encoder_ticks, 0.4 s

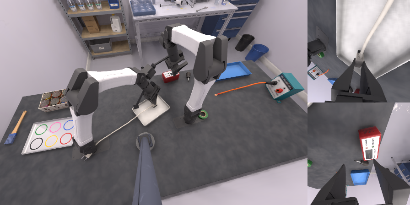R joints 9 9 92 81 113 93, 369 -281 130, 3 -40 -92, 100 10 -1, 75. L joints 58 32 88 41 63 5, 220 -112 35, -23 -49 -84, 79 41 -46, 19. Camera -97 -19 628, 47 -14 -87, -28 -96 0
2147,2152,3093,2968,3339,3111,75,2709,2410,3049,2512,2760,2108,19

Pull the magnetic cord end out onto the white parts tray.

2156,2129,3090,2998,3339,3122,75,2709,2410,3051,2510,2760,2108,34
